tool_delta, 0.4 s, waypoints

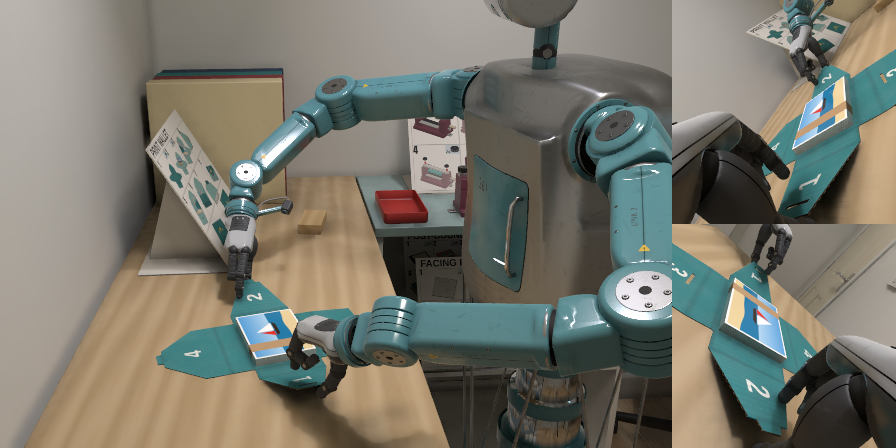R -179 568 1221, -2 98 -22, -8 -22 -97, 28, tips 15 17 124, 15 76 125, 7 44 75. L -41 552 884, -27 93 26, 66 37 -65, 27, tips 15 -18 124, 15 -76 125, 6 -43 74. Base. Camera 590, 0 34 94, 100 0 0

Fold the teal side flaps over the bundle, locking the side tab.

R501505510527500501499t500500500i501500500m500500500 L515461488504501500499t500500500i500500500m500500500 B500500500
